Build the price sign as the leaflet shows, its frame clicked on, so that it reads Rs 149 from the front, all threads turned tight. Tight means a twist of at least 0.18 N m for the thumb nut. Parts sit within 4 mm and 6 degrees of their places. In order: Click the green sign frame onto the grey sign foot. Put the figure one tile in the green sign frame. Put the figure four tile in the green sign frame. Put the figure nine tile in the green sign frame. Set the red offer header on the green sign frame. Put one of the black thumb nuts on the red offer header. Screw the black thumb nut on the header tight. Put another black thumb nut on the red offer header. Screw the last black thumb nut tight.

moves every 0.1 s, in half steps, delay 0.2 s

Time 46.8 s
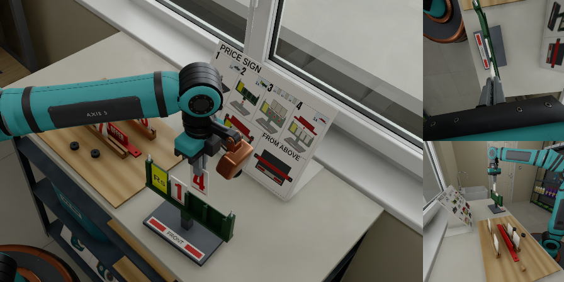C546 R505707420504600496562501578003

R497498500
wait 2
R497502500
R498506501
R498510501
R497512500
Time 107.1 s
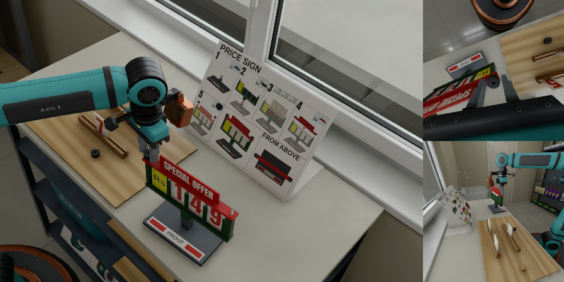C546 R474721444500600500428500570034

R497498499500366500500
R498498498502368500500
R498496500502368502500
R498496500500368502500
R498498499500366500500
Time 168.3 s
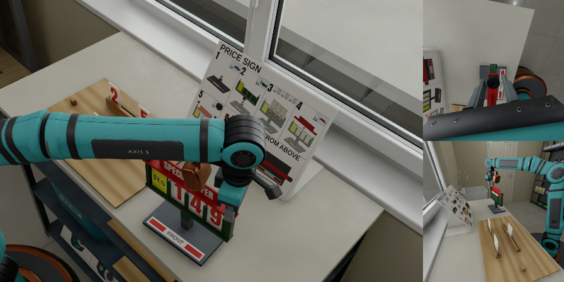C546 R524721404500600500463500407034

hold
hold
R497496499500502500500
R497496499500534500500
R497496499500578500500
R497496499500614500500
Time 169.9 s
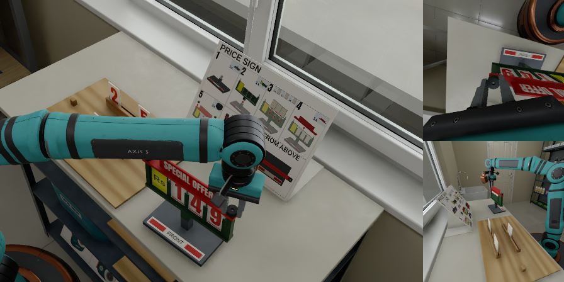C546 R524722404500600500405500531024

R497496499501574502500
R497496499500604500500
R497496500500626500500
R497496500500634500500
R497496501500636500500
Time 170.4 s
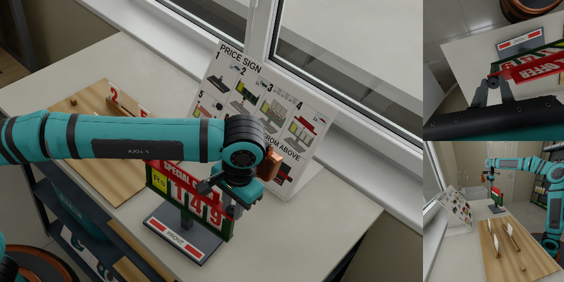C546 R524722404500600500436500577024

R496496500500636500500
R496496499500636500500
R496496500500636500500
R496496501500636500500
R496496500500636500500
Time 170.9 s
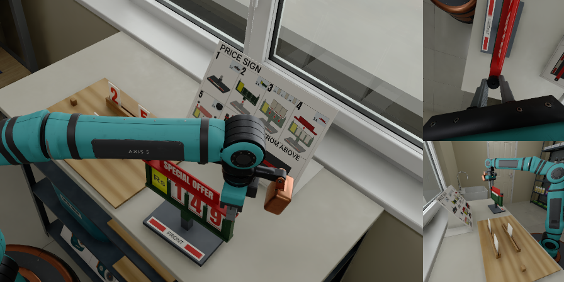C546 R524722404500600500533500594024

R497496500500638500500
R497496500500638500500
R497496501500636500500
R496496501500636500500
R496496500500624500500
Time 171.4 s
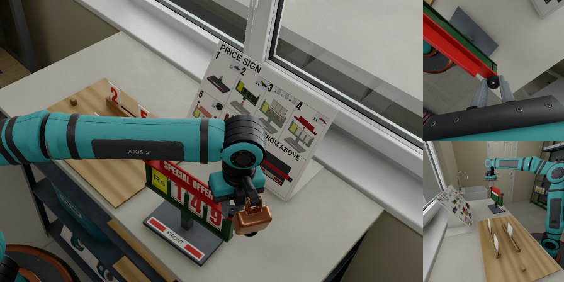C546 R524722404500600500598500519024

R496496500500598502500
R496496499501570502500
R497496499501552502500
R497496499501546502500
R497496500500546500500
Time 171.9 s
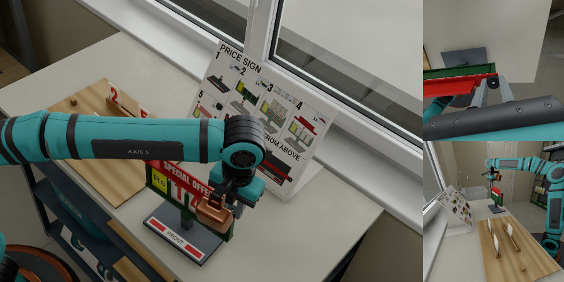C546 R524722404500600500583500445024

R497496500500542500500
R497496500501532501500
R497496500501524501500
R497496500500490500500
hold
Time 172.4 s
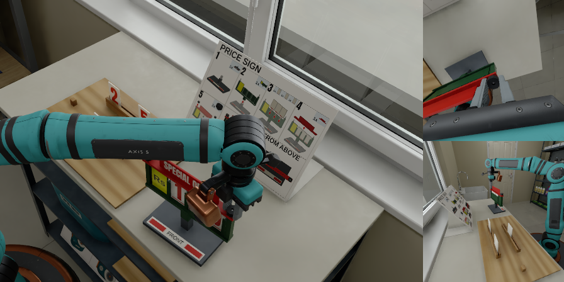C546 R524722404500600500563500422024

hold
hold
hold
R497496500500524500500
R497498500499548499500
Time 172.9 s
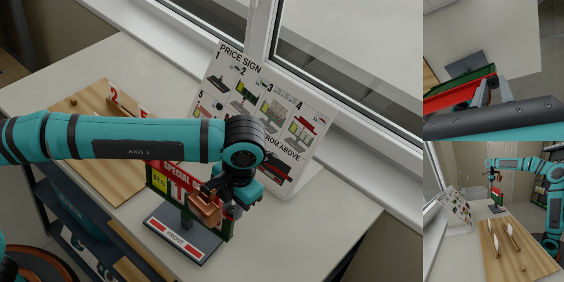C546 R524722404500600500567500426024

R497496500498560499500
R497496500498554499500
R498496499498536499500
hold
hold
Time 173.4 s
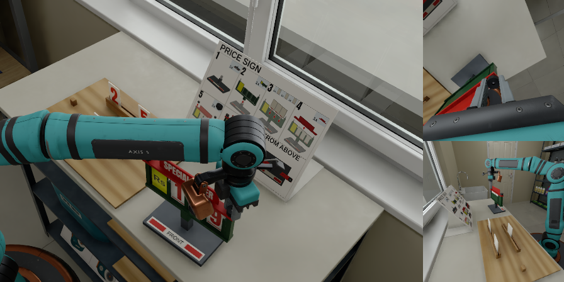C546 R524722404500600500541500409024

hold
hold
R496496499498502499512
hold
hold
R497498501
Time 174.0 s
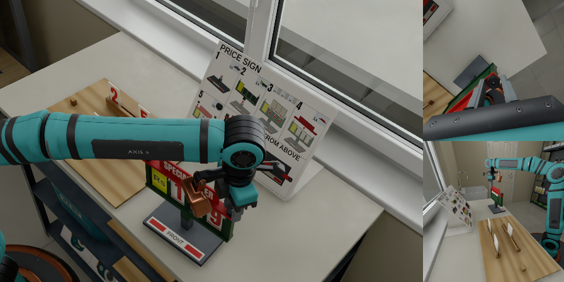C546 R524722404500600500537500407036

R497486501500500500500
R497462501
R496438499
R496424499
R494422493500496496508
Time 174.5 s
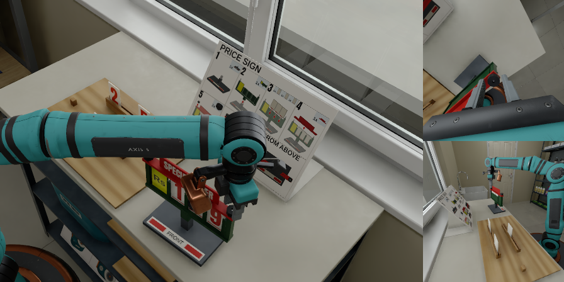C546 R524718404500600500536500407036

R491428486498486489500
R481434473494478483518
R468442458492472477500
R461452446491468476519
R455460438491468475500
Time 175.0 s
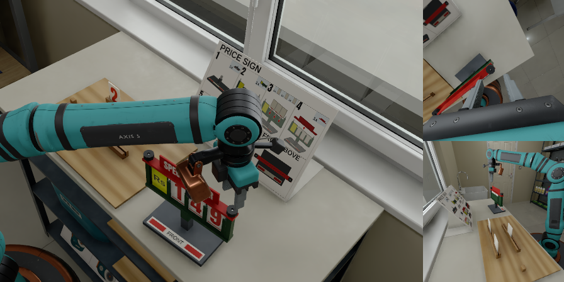C546 R523703401507600498544495410053

R455468434487468474507
R454474434486468474500
R453480435484470474500
R454492436483470476500
R458504445484474478500
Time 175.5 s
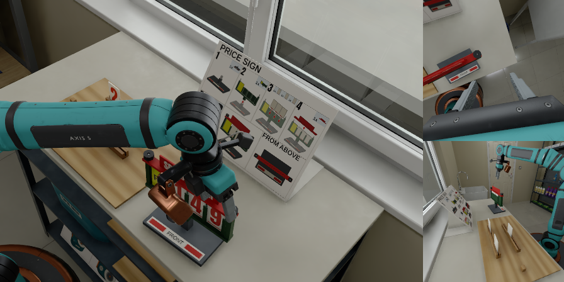C546 R514696388526596495562479425070

R469516460487478482500
R480518477490486487500
R492512488
R496504495
hold
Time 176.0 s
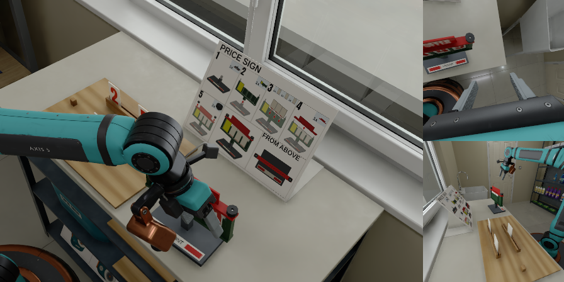C546 R507698378540591491570463439070

hold
hold
hold
hold
hold
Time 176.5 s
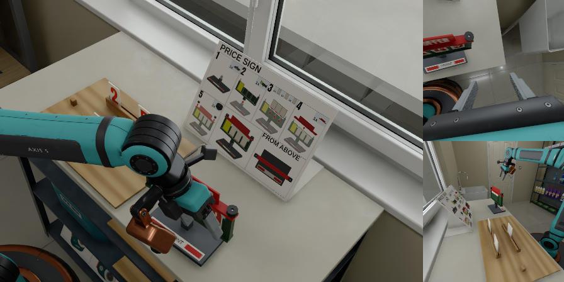C546 R507698378541591491570462439070

hold
hold
hold
hold
hold
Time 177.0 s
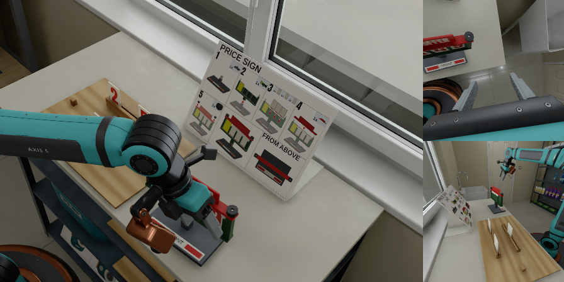C546 R507699378541591491570462439070

done
